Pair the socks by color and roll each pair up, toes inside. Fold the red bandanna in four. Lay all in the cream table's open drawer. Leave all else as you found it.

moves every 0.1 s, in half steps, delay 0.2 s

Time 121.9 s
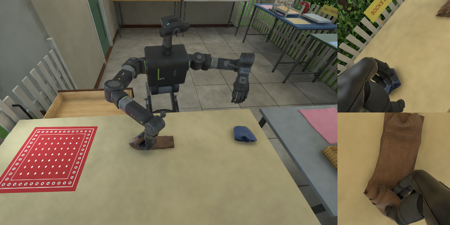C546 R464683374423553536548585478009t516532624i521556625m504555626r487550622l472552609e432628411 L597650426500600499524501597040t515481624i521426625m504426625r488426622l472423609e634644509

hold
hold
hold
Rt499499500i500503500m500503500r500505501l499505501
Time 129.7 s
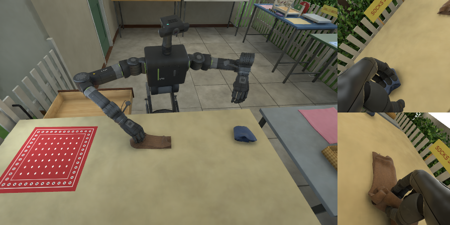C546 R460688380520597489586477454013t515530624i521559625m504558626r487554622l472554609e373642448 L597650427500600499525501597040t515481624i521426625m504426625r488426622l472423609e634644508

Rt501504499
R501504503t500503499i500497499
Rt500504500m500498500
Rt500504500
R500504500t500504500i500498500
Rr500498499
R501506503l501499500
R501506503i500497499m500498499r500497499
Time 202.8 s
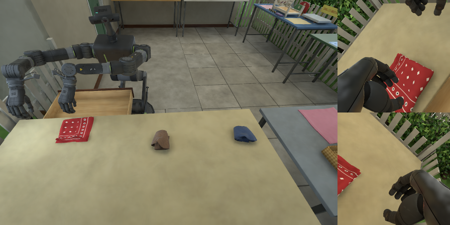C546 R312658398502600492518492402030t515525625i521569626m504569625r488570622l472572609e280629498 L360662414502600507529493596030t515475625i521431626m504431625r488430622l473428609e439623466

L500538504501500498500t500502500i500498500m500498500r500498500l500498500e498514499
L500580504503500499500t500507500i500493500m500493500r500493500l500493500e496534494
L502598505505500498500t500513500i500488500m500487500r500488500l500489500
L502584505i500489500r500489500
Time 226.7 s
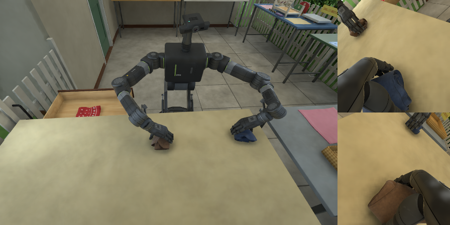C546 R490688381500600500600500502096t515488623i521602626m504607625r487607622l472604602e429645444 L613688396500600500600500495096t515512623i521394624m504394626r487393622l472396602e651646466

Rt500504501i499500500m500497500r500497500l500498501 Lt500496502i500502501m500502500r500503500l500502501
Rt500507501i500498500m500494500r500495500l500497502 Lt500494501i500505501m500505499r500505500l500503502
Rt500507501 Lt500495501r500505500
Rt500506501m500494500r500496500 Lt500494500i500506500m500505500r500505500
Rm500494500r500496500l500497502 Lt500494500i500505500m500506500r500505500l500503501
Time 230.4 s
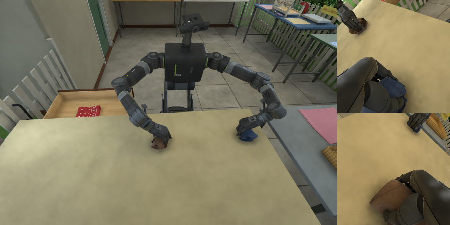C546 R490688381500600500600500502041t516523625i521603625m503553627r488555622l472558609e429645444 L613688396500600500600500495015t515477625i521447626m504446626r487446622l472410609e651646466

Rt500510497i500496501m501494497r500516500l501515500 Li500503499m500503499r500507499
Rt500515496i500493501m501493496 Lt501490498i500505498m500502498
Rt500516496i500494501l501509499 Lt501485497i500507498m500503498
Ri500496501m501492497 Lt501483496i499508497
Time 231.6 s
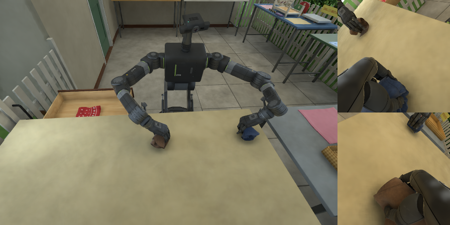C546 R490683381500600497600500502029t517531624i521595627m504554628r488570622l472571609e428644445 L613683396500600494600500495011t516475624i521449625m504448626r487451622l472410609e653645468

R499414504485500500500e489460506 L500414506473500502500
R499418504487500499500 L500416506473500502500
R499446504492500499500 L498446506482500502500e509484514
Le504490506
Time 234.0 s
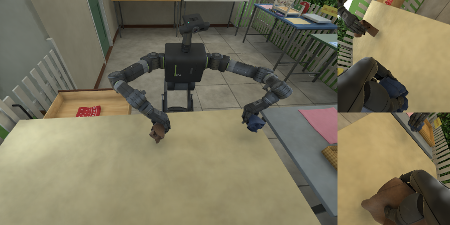C546 R490665381501599486600500503029t517531624i521595627m504554628r488570622l472571609e426636446 L613665396498596473600500495011t516475624i521449625m504448626r487451622l472410609e657640475

hold
hold
hold
hold
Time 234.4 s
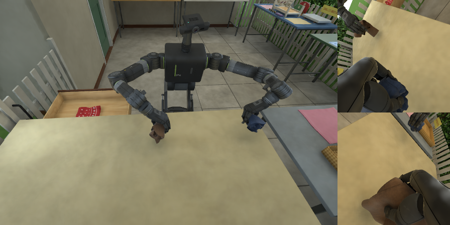C546 R490665381501599486600500503029t517531624i521595627m504554628r488570622l472571609e426636446 L613665396498596473600500495011t516475624i521449625m504448626r487451622l472410609e657640475

hold
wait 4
R497498503500504500500 L495496502500498500500
R485496511503516499500 L470494501502488501500
R469492518503528499500 L440492500506478502500
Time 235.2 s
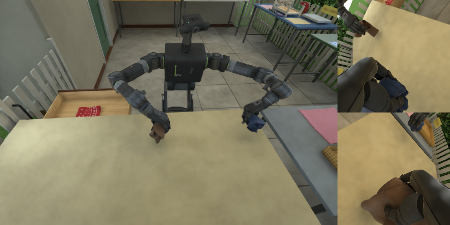C546 R490665381500599487600500502029t517531624i521595627m504554628r488570622l472571609e425636446 L613665396498596473600500495011t516475624i521449625m504448626r487451622l472410609e657640475

R461492521503534497500 L423492499507474503500
R460492521503536497500 L423492499507472503500
R461494521503536497500 L425492500507472503500
R463492522503536497500 L425490498507472505500e484488476
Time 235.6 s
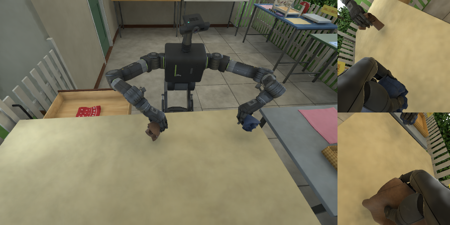C546 R484664384499599489598499482029t517531624i521595627m504554628r488570622l472571609e417636453 L601664396501597478599502510011t515474624i521449625m504448626r487451622l472410609e655640472

R463492522503536497500 L425490500507472505500
R463492522503536497500 L426492501507472503500
R462494519505536498500 L426494501507472503500
R462492519505536498500 L427492499507472505500
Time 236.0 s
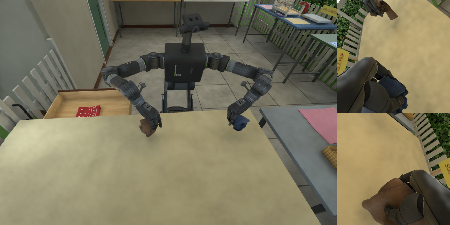C546 R476663388499600491590497457029t517531624i521595627m504554628r488570622l472571609e410635462 L586663396502599483595503530011t515474624i521449625m504448626r487451622l472410609e652638467

R464492520503536499500e474490539 L427492499507472505500
R463492522503536499500e476488538 L427492499507472503500e465480463
R463492522503536497500 L427490499507472503500
R464492520505536498500 L427490499507474503500
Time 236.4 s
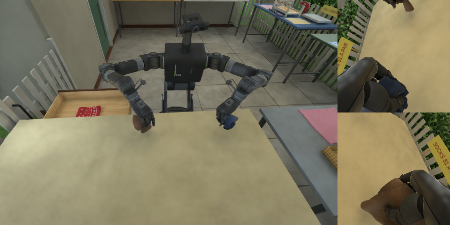C546 R469662392498600495576498435029t517531624i521595627m504554628r488570622l472571609e404633470 L570662395503599490587503549010t515474624i521449625m504448626r487451622l472410609e645635459

R464492520504536500500 L426494501507472505500
R464492520503534499500 L429494500507472505500
R463492522503534497500 L429492500507472503500
R466492521503534497500 L434492499507474503500e447478466
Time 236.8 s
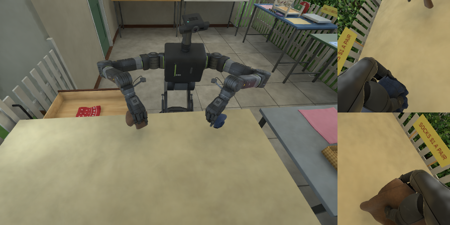C546 R461661396499600498556499417029t516531624i521595627m504554628r488570622l472571609e400633477 L555661395502600496576502566010t515474624i521449625m504448626r487451622l472410609e636632451

R480492513503522499500 L459494501504484501500
L487496501
L502498501499498502500
L504498501
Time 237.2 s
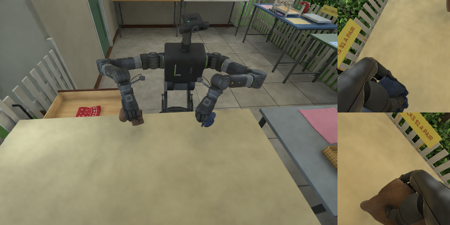C546 R454660399501600500540500408029t516531624i521595627m504554628r488570622l472571609e398633481 L543660394501600500565499576010t515473624i521449625m504448626r487451622l472410609e629629446

hold
hold
hold
hold
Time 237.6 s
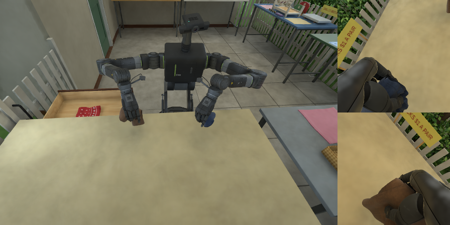C546 R455660399500600500540500408029t516531624i521595627m504554628r488570622l472571609e399633481 L543660394500600500565500576010t515473624i521449625m504448626r487451622l472410609e629629446

R506496502 L506498502
hold
L505498504
hold
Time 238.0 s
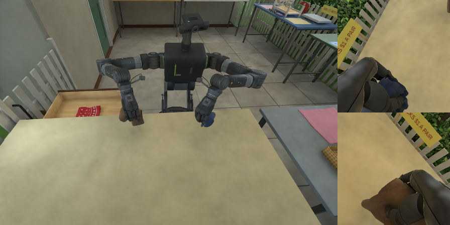C546 R455660399500600500540500408029t516531624i521595627m504554628r488570622l472571609e399633481 L544660394500600500565500576010t515473624i521449625m504448626r487451622l472410609e629629446

hold
hold
hold
hold
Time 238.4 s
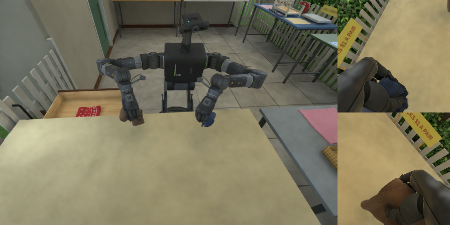C546 R455660399500600500540500408029t516531624i521595627m504554628r488570622l472571609e399633481 L544660395500600500565500576010t515473624i521449625m504448626r487451622l472410609e629629447

hold
B500500497
B500500488
B500500476
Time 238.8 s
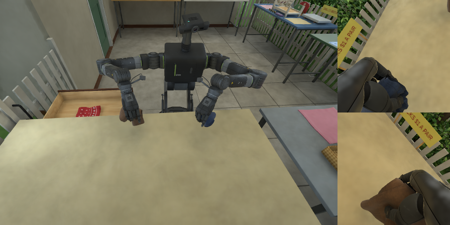C546 R455660399500600500540500408029t516531624i521595627m504554628r488570622l472571609e398633481 L544660394500600500565500576010t515473624i521449625m504448626r487451622l472410609e629629446

B500500464
B500500453
B500500443
B500500436
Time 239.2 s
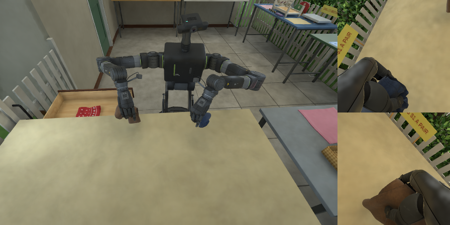C546 R444660406500600500532500405029t516531624i521595627m504554628r488570622l472571609e394633495 L532660394500600500571500570010t515473624i521449625m504448626r487451622l472410609e620629437

B500500430
B500500427
B500500424
B500500423
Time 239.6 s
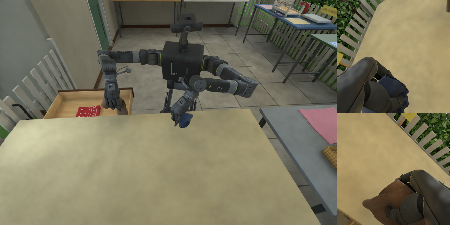C546 R421660425500600500513500401029t516531623i521595627m504554628r488570622l472571609e389633524 L505660396500600500584500555009t516473624i521449625m504448626r487451622l472410609e598629420

B500500424
B500500429
B500500435
B500500442
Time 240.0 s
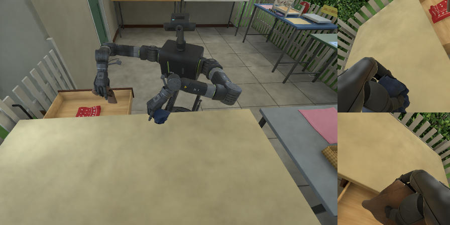C546 R400660453501600500489500401029t516531623i521595627m504554628r488570622l472571609e391633556 L474660405500600500594500534009t517473624i521449625m504448626r487451622l472410609e571629407

B500500452
B500500462
B500500473
B500500485
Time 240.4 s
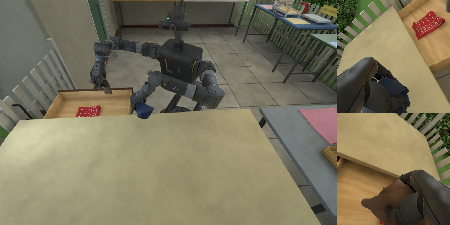C546 R389660476501600500473500404028t516531623i521595627m504554628r488570622l472571609e397633576 L454660416500600500598500518009t518472624i521449625m504449626r487451622l472410609e552629402

hold
hold
hold
hold
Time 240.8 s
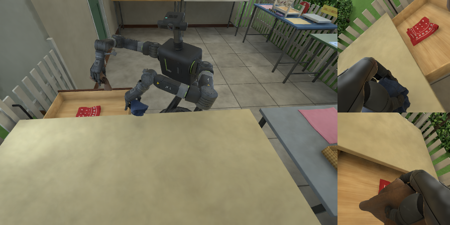C546 R386660481500600500469500405028t516531623i521595627m504554628r488570622l472571609e398633580 L450660419500600500599500514008t518472624i521449625m504449626r487451622l472410609e549629402

hold
hold
hold
hold
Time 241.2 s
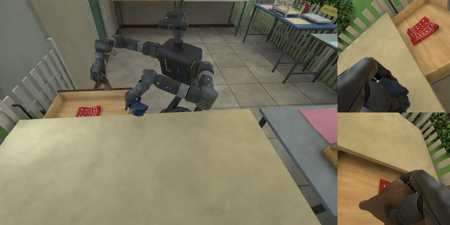C546 R386660481500600500469500405028t516531623i521595627m504554628r488570622l472571609e398633580 L450660419500600500599500514008t518472624i521449625m504449626r487451622l472410609e549629402

hold
R506542496
R507586492
R506610491500498500500
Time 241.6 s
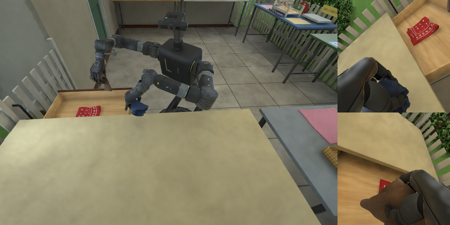C546 R386661481500600499469500405028t516531623i521595627m504554628r488570622l472571609e398634580 L450660419500600500599500514008t518472624i521449625m504449626r487451622l472410609e549629402

R506610491
R507608492
R507604492499498502500e497520490
R508598497
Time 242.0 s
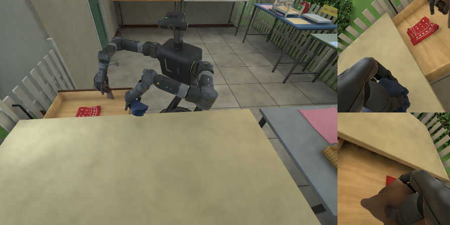C546 R387684479501600500470500404028t516531623i521595627m504554628r488570622l472571609e398640581 L450660419500600500599500514008t518472624i521449625m504449626r487451622l472410609e549629402

R509590506
R509576514500500500500
R510564523
R510546530
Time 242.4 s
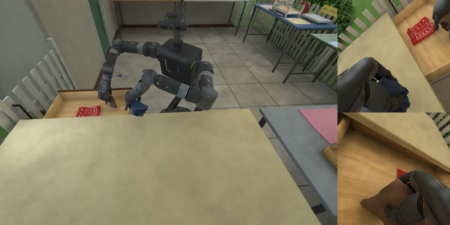C546 R389704479500600500472500404028t516531623i521595627m504554628r488570622l472571609e398644580 L450660419500600500599500514008t518472624i521449625m504449626r487451622l472410609e549629402

R513536533
R513530533
R512526530
R507516520
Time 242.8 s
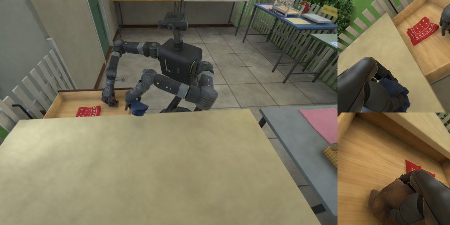C546 R391714485500600500472500404028t516531623i521595627m504554628r488570622l472571609e400646585 L450660419500600500599500514008t518472624i521449625m504449626r487451622l472410609e549629402

hold
hold
hold
hold
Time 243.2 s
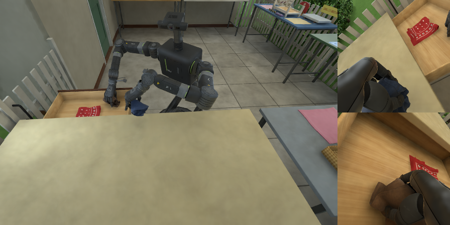C546 R391718488500600500472500404028t516531623i521595627m504554628r488570622l472571609e401646587 L450660419500600500599500514008t518472624i521449625m504449626r487451622l472410609e549629402

hold
R500498500
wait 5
Rt500505499i500499500m500494496r500501500l500502500
Rt499493501i500497500m500511499r500508500l500506501
Rt499479501i500495499m500529500r500516500l500516500
Rt499475501i500496499m501530499r500516500l500517499
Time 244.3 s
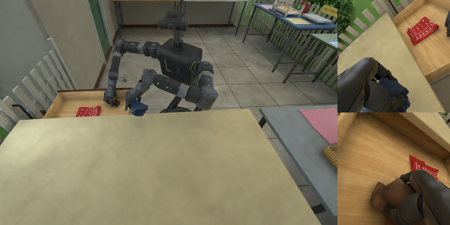C546 R391718488500600500472500404028t516531623i521594627m503555628r488571622l472572609e401646587 L450660419500600500599500514008t518472624i521449625m504449626r487451622l472410609e549629402

Rt499480500i500497499m501519498r500511499
Rt500491499m501510497
hold
Rm500502499
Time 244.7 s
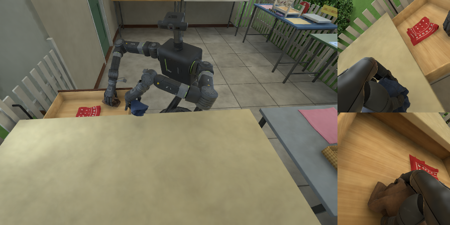C546 R391718488500600500471500404067t515506624i521588626m504586626r488588621l472591609e401646587 L450660419500600500599500514008t518472624i521449625m504449626r487451622l472410609e549629402

R502486501 L505498498
R502468501 L511498494500498500500
R502450501 L516498491
R504444500 L517498490500498500500
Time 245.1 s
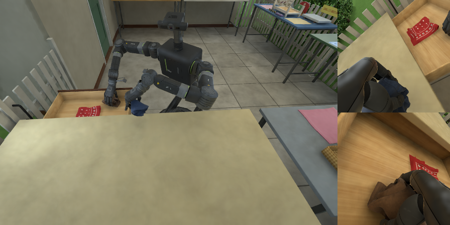C546 R391716488500600500471500404068t515505624i521588626m504588625r488589621l472591609e401645587 L450660419500600500599500515008t518472624i521449625m504449626r487451622l472410609e549629401

R506432502 L514498493
R503410508t500500501 L508498497
R504396512 L502498501
R503394514 L497498503
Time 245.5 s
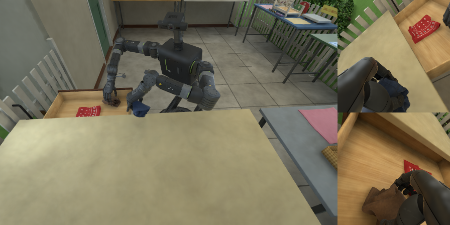C546 R391704489500600500471500404068t515505624i521588626m504588625r488589621l472591609e402642590 L453660417500600500599500516008t518472624i521449625m504449626r487451622l472410609e552629401

R493404523500504500500 L477502519500502500500
R474422537502508501500 L447506546500506500500
R461436549501510498500 L427510566500510500500
R455440553501510498500 L417512573500512500500e410496527
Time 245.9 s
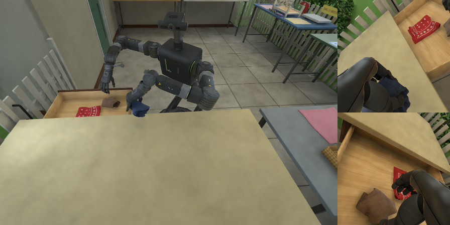C546 R390683493500600500470499405068t515505625i521588626m504588625r488589621l472591609e405639595 L449661419500600500599500515008t518472624i521449625m504449626r487451622l472410609e545629402

R457440554500512500500 L418512571500512500500e412494532
R460438551500512500500 L421510570499512502500
R457450558500512500500 L423516569499510502500
R451468569502514501500 L424522567499510502500
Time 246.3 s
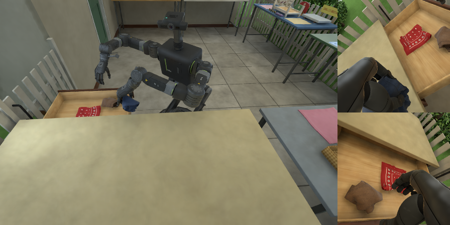C546 R381671504500600500462500408068t515505625i521588626m504588625r488589621l472591609e409637601 L432664434501600500600499507008t518472624i521449625m504449626r487451622l472410609e526629408

R444482581502516501500 L424528567499510502500
R443488585500516500500 L424532567499510502500e421512557
R452490571499514502500e522506526 L437544555499508502500
R471492547e511508515 L460564536499506502500
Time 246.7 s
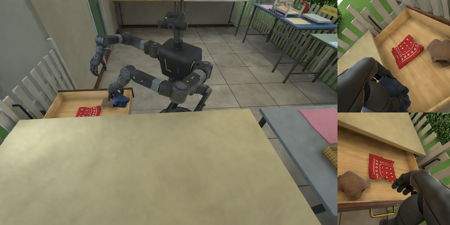C546 R369665519501600500452500412068t515505625i521588626m504588625r488589621l472591609e414637609 L415669448501600500600499499008t518472624i521449625m504449626r487451622l472410609e509632419

R487494523502504501500 L481586516
R498494506 L494598504
R502498501 L502602501
L500600500e497552507
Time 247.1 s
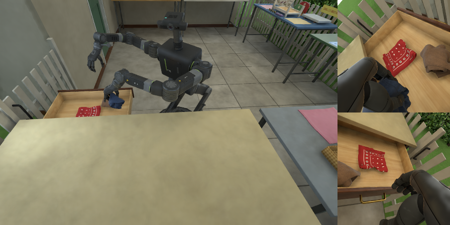C546 R363664528500600500448500415068t515505625i521588626m504588625r488589621l472591609e416638610 L406684455501600500600499496008t518472624i521449625m504449626r487451622l472410609e504641423

L496588500e492544514
L488574502e487540521
L482558502e483534526
L478548502
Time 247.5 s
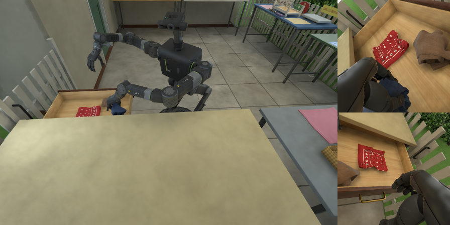C546 R363664528500600500448500415068t515505625i521588626m504588625r488589621l472591609e416638611 L405705455500600500600500496008t518472624i521449625m504449626r487451622l472410609e503651426

L474538500
L473534502
L480524503
L491510501
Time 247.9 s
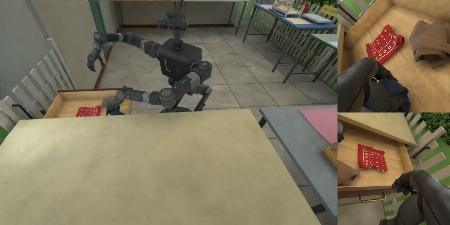C546 R363664528500600500448500415068t515505625i521588626m504588625r488589621l472591609e416638610 L400715455500600500600500496008t518472624i521449625m504449626r487451622l472410609e498656432

hold
hold
hold
L504498501t498489498i500506498r500501500
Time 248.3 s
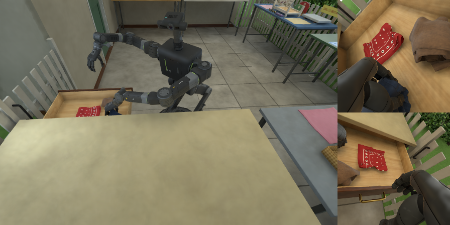C546 R363664528500600500448500415068t515505625i521588626m504588625r488589621l472591609e416638610 L398718455500600500600500496008t518472624i521449625m504449626r487451622l472410609e497657434

Lt497498500i500495501m499492501r499491502l500499500
Lt497515501i501476502m499476502r498471503l500497499
Lt497527500i500466501m500466500r500460499l501496498
Lt498528500i500466499m500468499r500470498
Lt499516499r502482497
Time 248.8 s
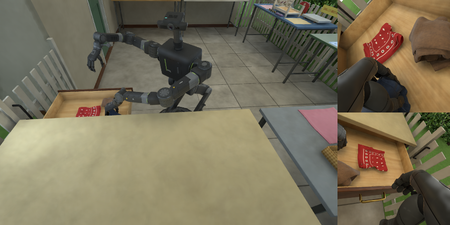C546 R363664528500600500448500415068t515505625i521588626m504588625r488589621l472591609e416638610 L398718455500600500600500496043t515484625i522427628m504426627r485425625l472408608e498657434

Ll500498499
Lr501496499l499496499
L502494501m500499499
L502478501
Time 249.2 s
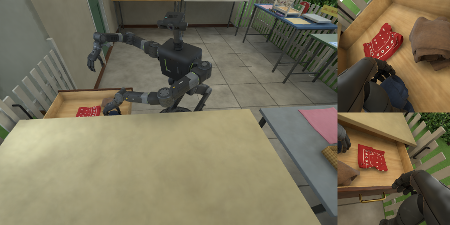C546 R363664528500600500448500415068t515505625i521588626m504588625r488589621l472591609e416638610 L398718455500600500600500496078t514500624i521407626m504407626r487407622l473408608e498657434

L502462501
L503452499t501499500
L504448500
L506432500e499462491
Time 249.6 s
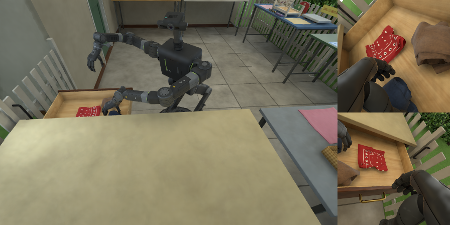C546 R363664528500600500448500415068t515505625i521588626m504588625r488589621l472591609e416638610 L398711455500600500600500496078t515500624i521407626m504407625r487407622l472406608e498654433

L509416499e501452487
L511404500e505448487
L515402500e505448487
L524402499e511448483
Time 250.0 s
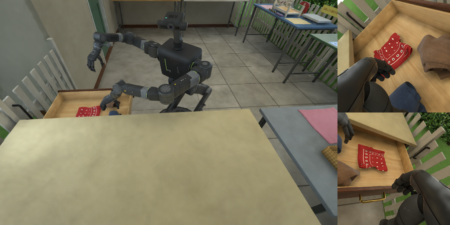C546 R363664528500600500448500415068t515505625i521588626m504588625r488589621l472591609e416638610 L399696455500600499600500496078t515499624i521407626m504407625r487407622l472406608e499645429

L533406498e516452481
L539406498e521452478
L546408499e526452478
L546410499e524454482
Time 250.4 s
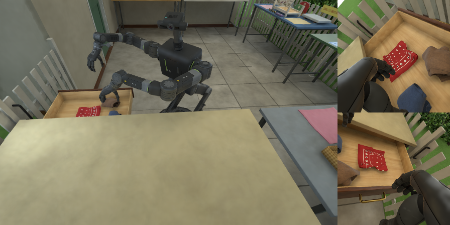C546 R363664528500600500448500415068t515505625i521588626m504588625r488589621l472591609e416638610 L405676455500600499600500496078t515499624i521407626m504407625r487407622l472406608e503635425

L544414498e523454485
L529448498
L513478499
hold
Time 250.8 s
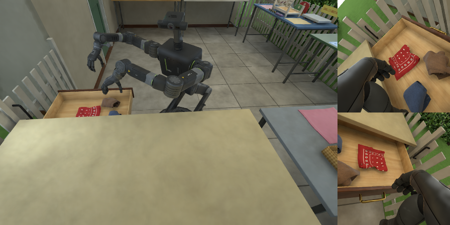C546 R363664528500600500448500415068t515505625i521588626m504588625r488589621l472591609e416638611 L413660454500600499600500496078t515499624i521407626m504407625r487407622l472406608e508626421

hold
L502498501
hold
hold
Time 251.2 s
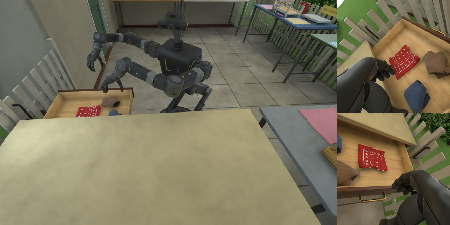C546 R363664528500600500448500415068t515505625i521588626m504588625r488589621l472591609e416638610 L413660455500600500600500496078t515499624i521407626m504407625r487407622l472406608e508626421

hold
hold
hold
hold
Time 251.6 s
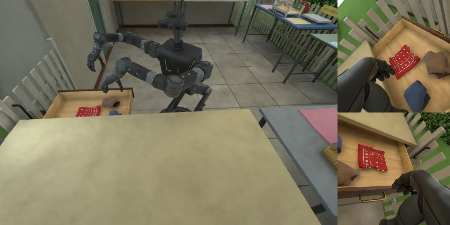C546 R363664528500600500448500415068t515505625i521588626m504588625r488589621l472591609e416638610 L413660455500600500600500496078t515499624i521407626m504407625r487407622l472406608e508626421

hold
hold
hold
hold
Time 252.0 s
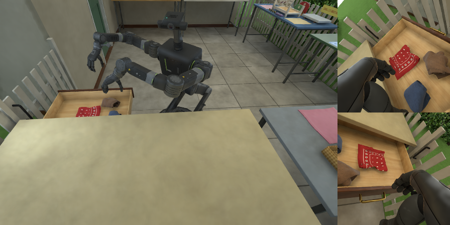C546 R363664528500600500448500415068t515505625i521588626m504588625r488589621l472591609e416638610 L413660455500600500600500496078t515499624i521407626m504407625r487407622l472406608e508626421

done
